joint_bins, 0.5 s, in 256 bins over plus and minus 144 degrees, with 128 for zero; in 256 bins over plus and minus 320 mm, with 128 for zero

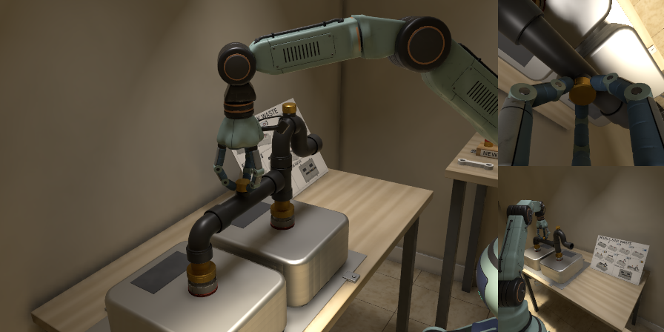R joints -27 32 58 -5 81 -67, 530 258 298, 0 0 -100, -6 100 0, 25, tips 0 -19 146, 19 10 146, -18 11 145. Torso joints 170. Base. Camera 133 1092 725, 38 -84 -39, -92 -40 -5

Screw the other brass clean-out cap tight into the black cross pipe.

128 127 129 128 128 180 17 128 130 126 125 127 125 131 126 125 128 128 128 128
